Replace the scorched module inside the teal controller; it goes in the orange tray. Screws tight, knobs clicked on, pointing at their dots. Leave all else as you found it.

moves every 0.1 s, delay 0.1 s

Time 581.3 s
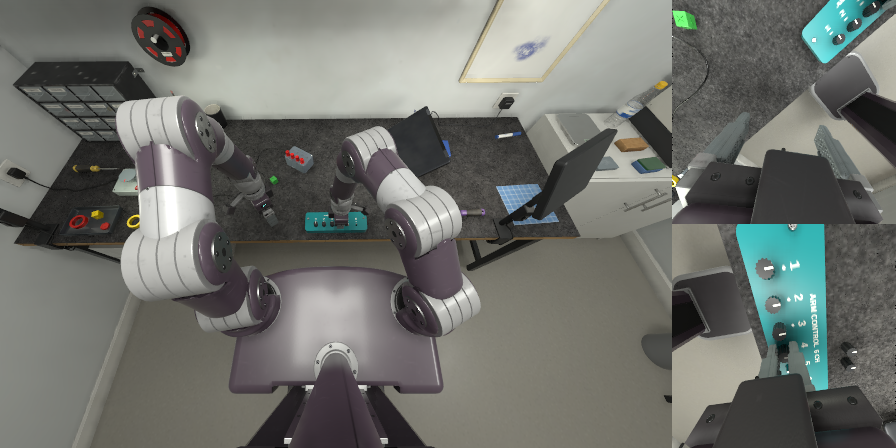C564 R506707349500600500497500600017e517584328 L442672344500600501560501420094e447555309 E500564

R501511499
hold
hold
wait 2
R501501499
R501497499
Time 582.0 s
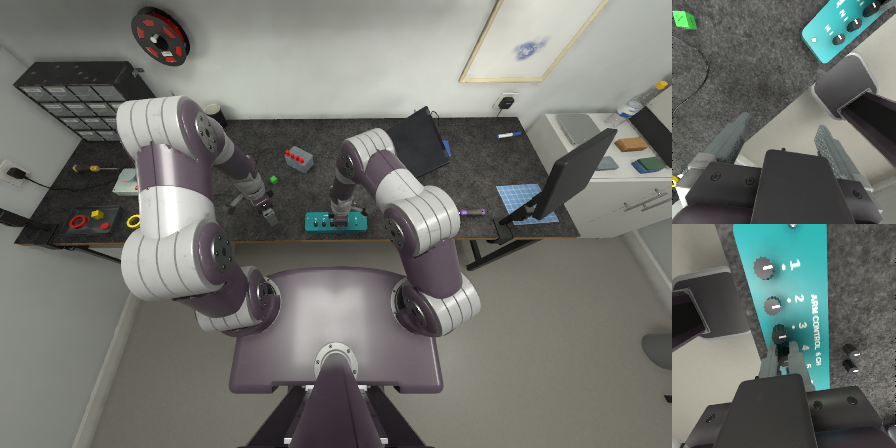C564 R506708348500600500497500600016e517584328 L442672344500600501560501420094e447555309 E500564

R501496499
hold
hold
hold
R500498500
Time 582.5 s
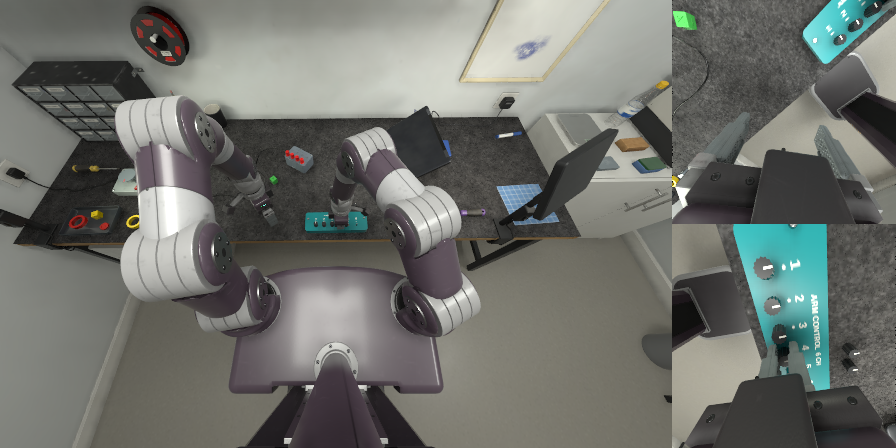C564 R506707348500600500497500600016e517584327 L442672344500600501560501420094e447555308 E500564

hold
hold
hold
R501500499
R501502499500500500514
hold
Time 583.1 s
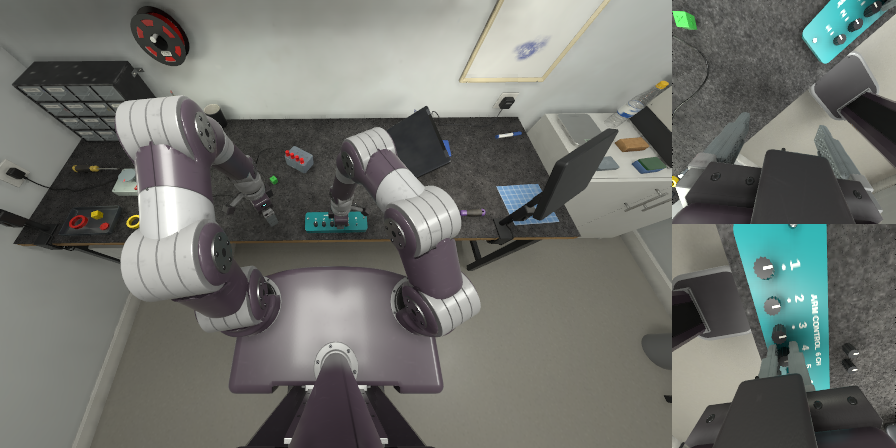C564 R506708348500600500497500600016e517584327 L442672344500600501560500420094e447555308 E500564

hold
R500500499
R500497499
R500484499
R502471502
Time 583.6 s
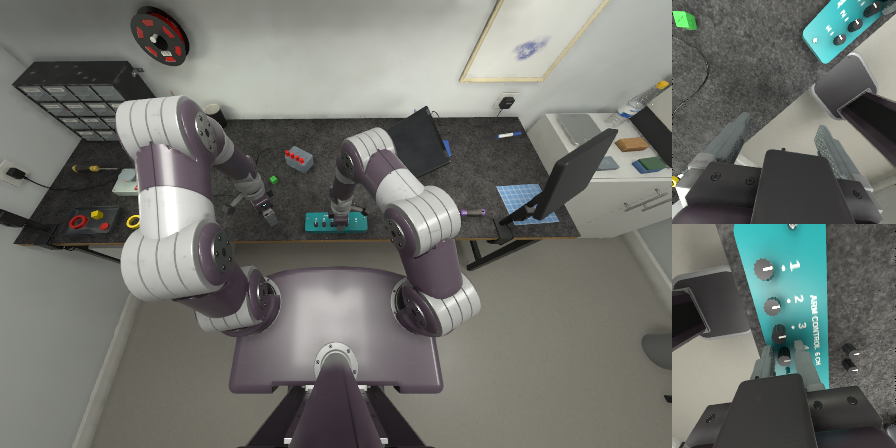C564 R506705348500600500497500600030e517582326 L442672344500600500560500420094e447555308 E500564

R506473515
R510482530
R513491542
R515499546
R513507541
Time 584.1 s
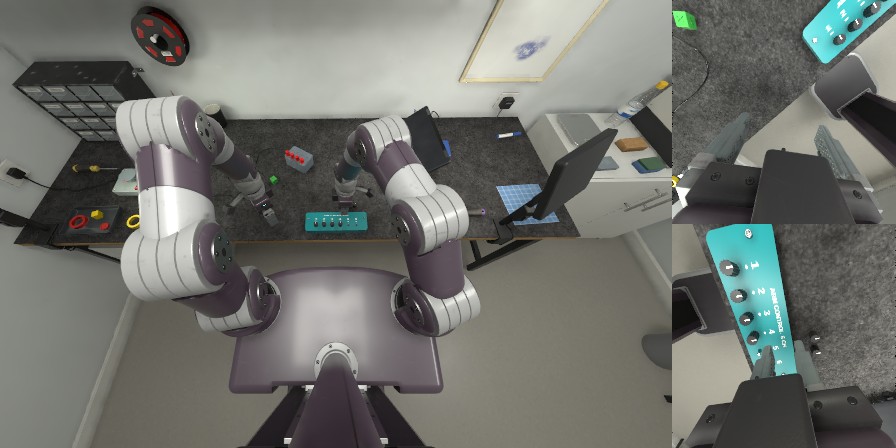C564 R510697365500600499497501600030e524580331 L442672344500600501560501420094e447555308 E500564

R510513531
R506519517
R502521504
R500514499
R500505499
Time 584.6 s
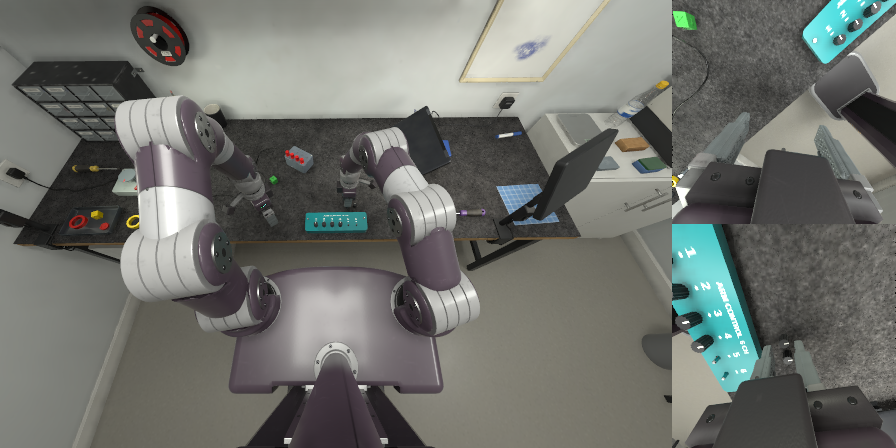C564 R513706374500600499497501600030e526591336 L442672343500600501560501420094e447555308 E500564

hold
hold
hold
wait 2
R501511498501499500500
R502521498501498500500
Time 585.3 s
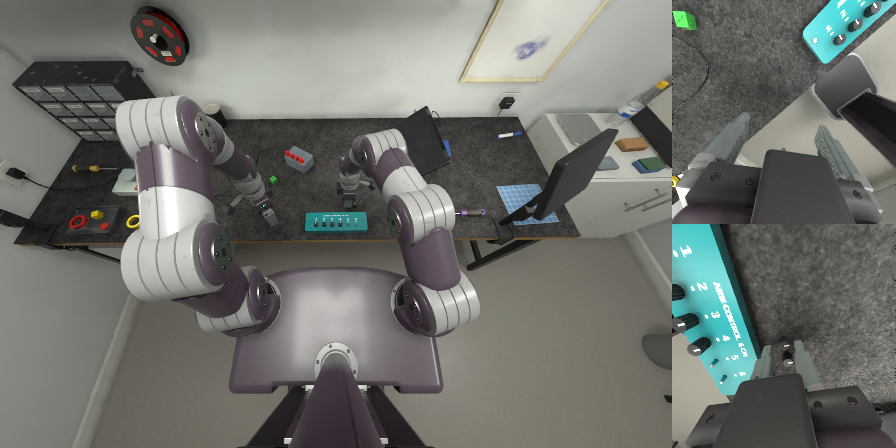C564 R513708374500600500497500600030e526593336 L442672344500600501560500420094e447555308 E500564

R502519499
R501511500
R500504499
hold
hold
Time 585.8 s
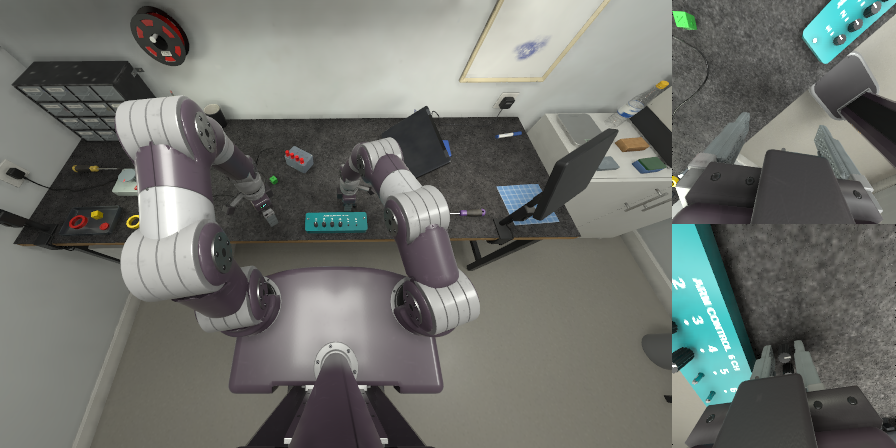C564 R513714374500600500495500600030e526598337 L442672343500600501560500420094e447555308 E500564

R501499499500500500470
hold
hold
hold
R500497499
R500484499
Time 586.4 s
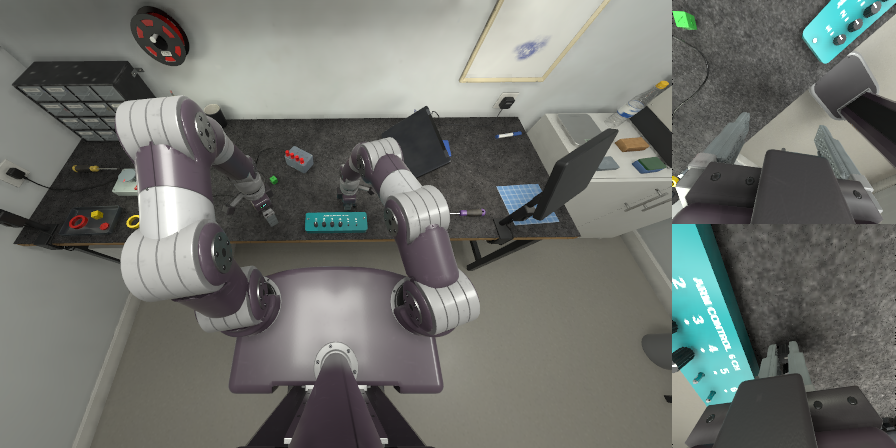C564 R513714374500600500495500600016e526598337 L442672343500600501560500420094e447555308 E500564

R501471498
R501466492
R501469484
R500481469
R500493456499501500500
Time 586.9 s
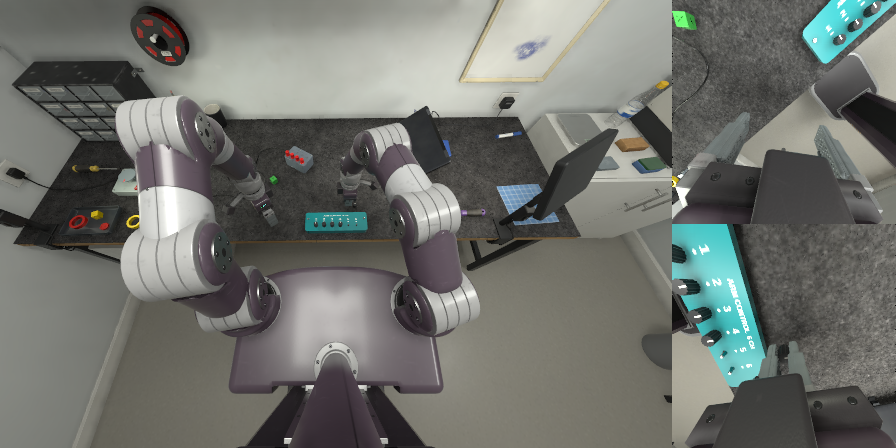C564 R513700369500600501495499600016e526582332 L442672343500600500560500420094e447555308 E500564

R501499451
R501501454
R501506469
R501509485
R501507495
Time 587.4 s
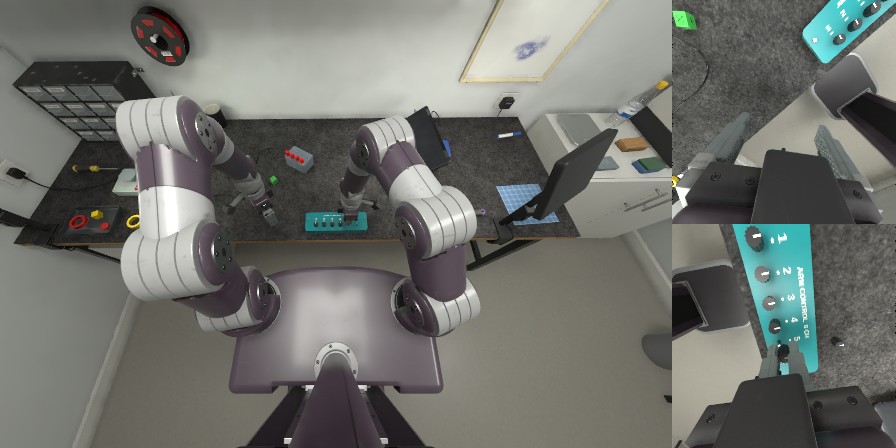C564 R514701349500600500496500600016e523578327 L442672344500600501560500420094e447555309 E500564

hold
hold
hold
hold
hold
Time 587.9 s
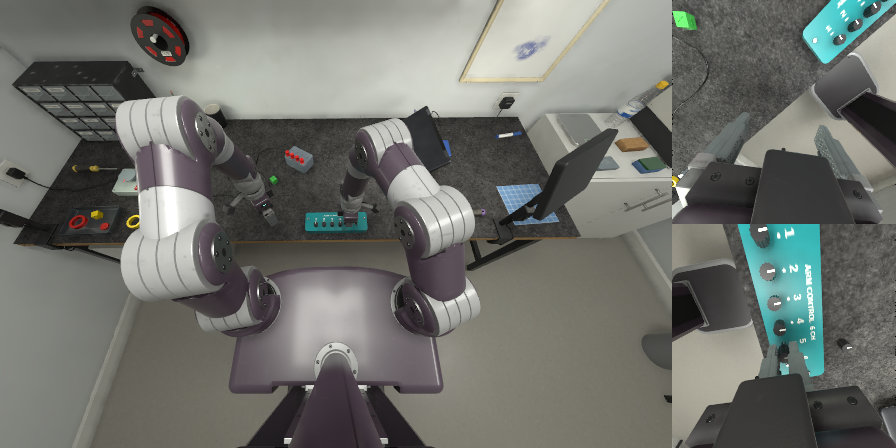C564 R514702348500600500496500600016e523578327 L442672344500600501560500420094e447555308 E500564

hold
R501501499500499500500
R501502499500498500500
R500502499
R500501499
R500502499
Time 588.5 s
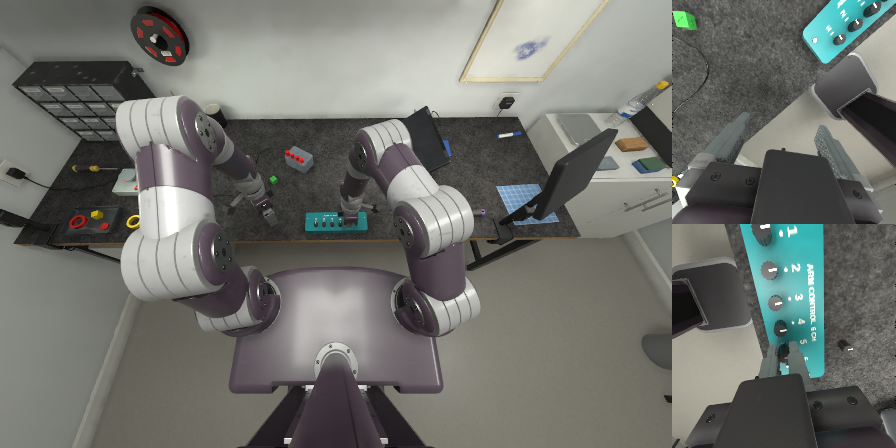C564 R514703348500600500495500600016e523579327 L442672344500600501560500420094e447555308 E500564

R501503499
R500503499
hold
hold
hold
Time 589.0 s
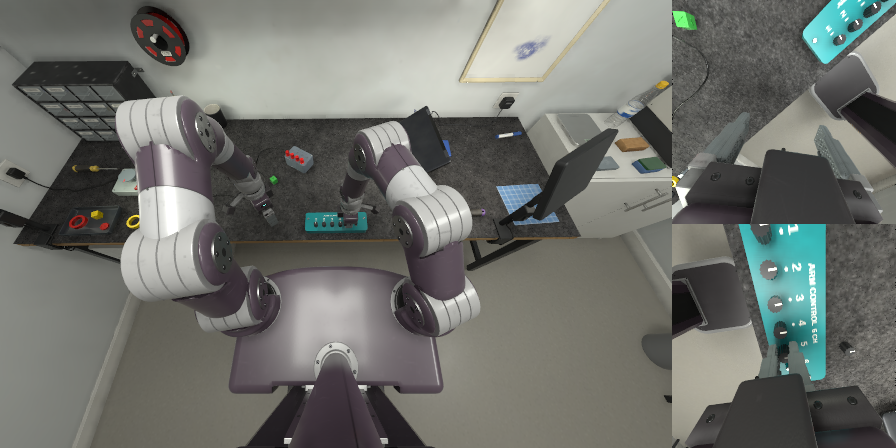C564 R514704348500600500495500600016e523580327 L442672344500600501560500420094e447555308 E500564

R501503499
R501507499
R500507499
R500508500
R500511499
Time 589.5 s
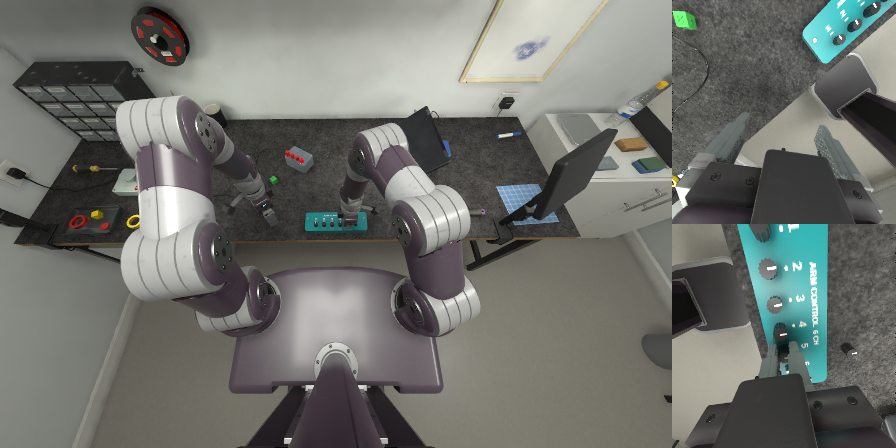C564 R514706349500600500495500600017e522582329 L442672344500600501560501420094e447555309 E500564

R500512499
R501510499
R501508499
hold
hold
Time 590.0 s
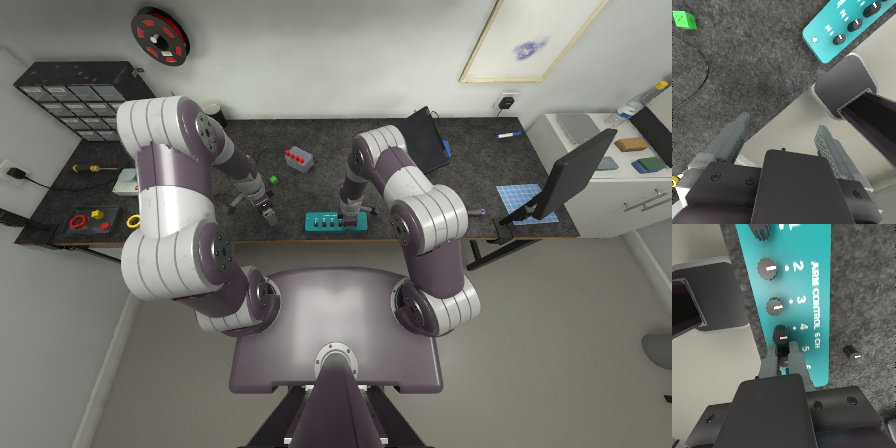C564 R514708349500600500495500600016e522584329 L442672344500600501560501420094e447555309 E500564

hold
R501502499
R501497499
R501496499
hold
R500497499
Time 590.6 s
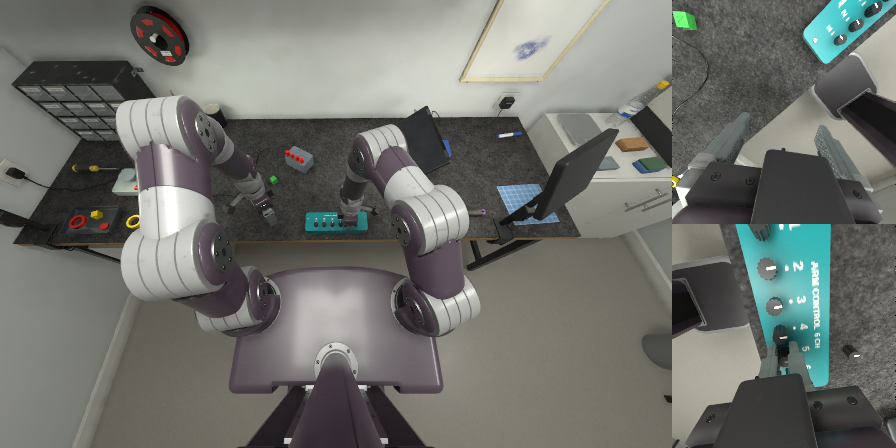C564 R514707348501600500495500600016e522583328 L442672344500600500560500420094e447555308 E500564

hold
hold
hold
R500500499
R500502499501500501514
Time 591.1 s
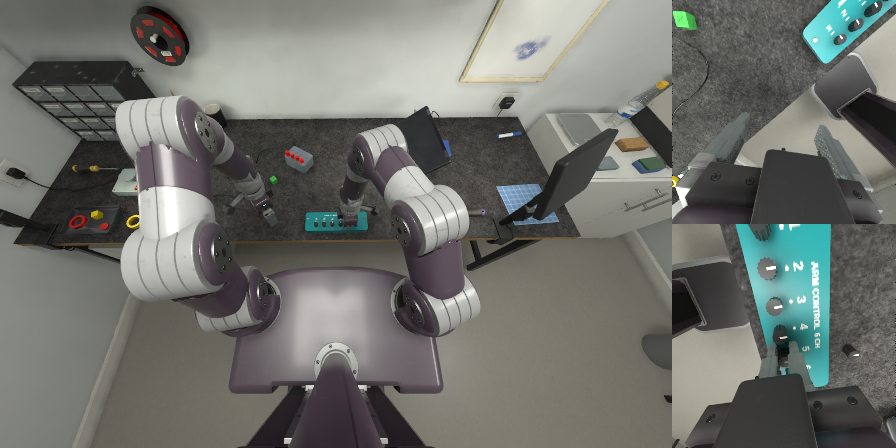C564 R514707348501600500495500600016e522583328 L442672344500600501560500420094e447555308 E500564

hold
hold
hold
R501498499
R501484499
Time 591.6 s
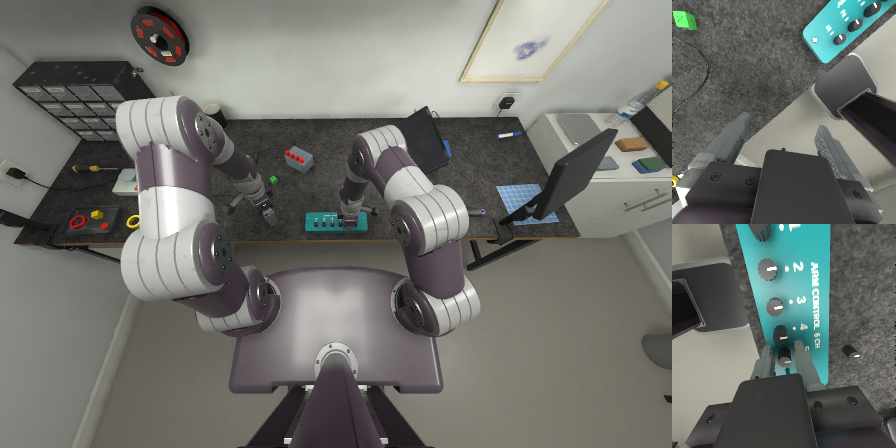C564 R514708348500600500495500600030e522583328 L442672344500600501560500420094e447555308 E500564

R501471502
R505474515
R510483531499501500500
R514491542
R515498546500501500500
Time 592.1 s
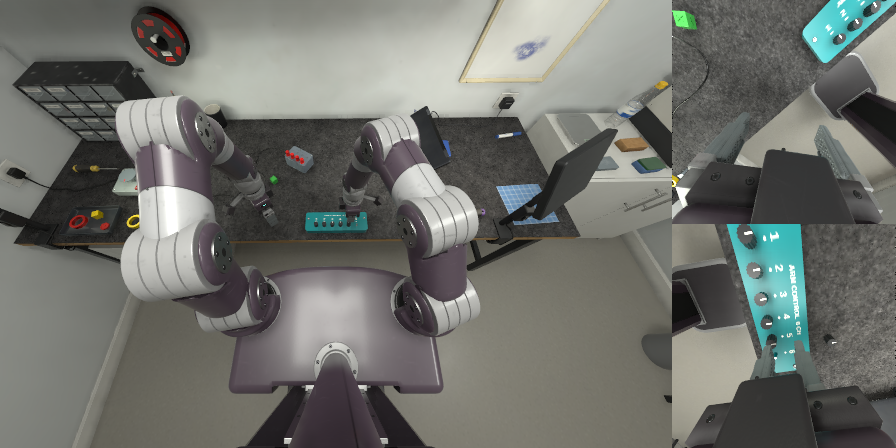C564 R516697358500600500495500600030e528577330 L442672344500600501560501420094e447555309 E500564

R513506540501502499500
R511513531
R506519516
R502521505
R500514500
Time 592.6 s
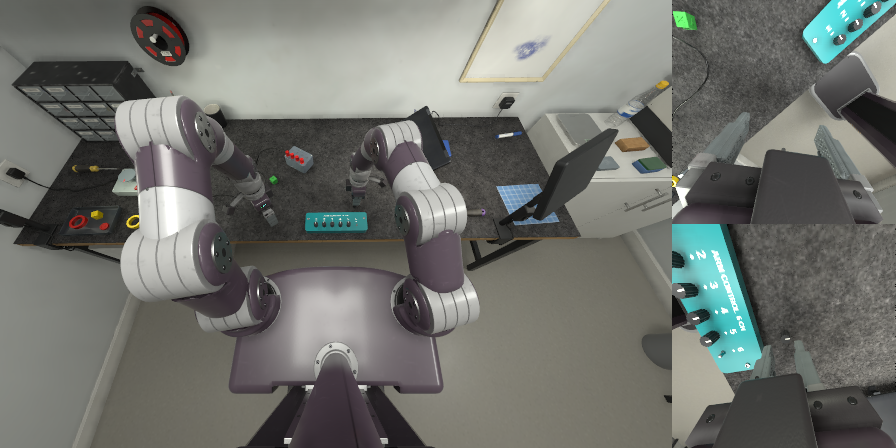C564 R521704374500600499497501600030e531589336 L442672343500600501560501420094e447555308 E500564

R500505499
hold
hold
hold
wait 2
R501510499500499501500
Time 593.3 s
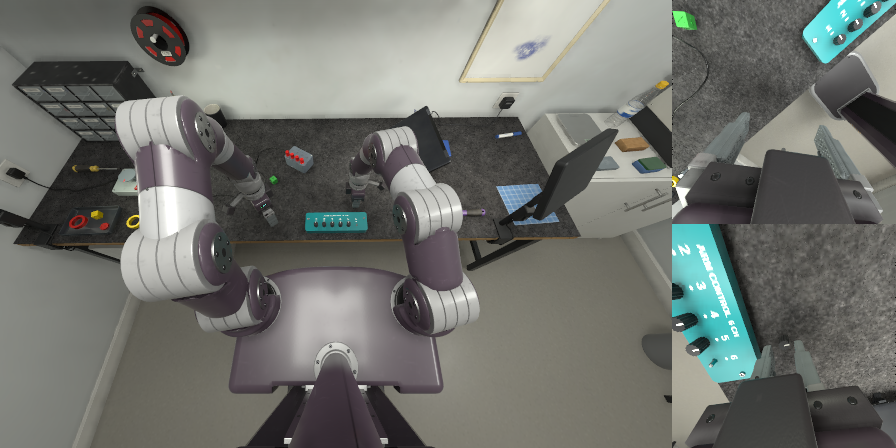C564 R521706374500600500497500600030e531590336 L442672344500600501560500420094e447555308 E500564

R501521499
R501519499500499500500
R500511499
hold
R500500499
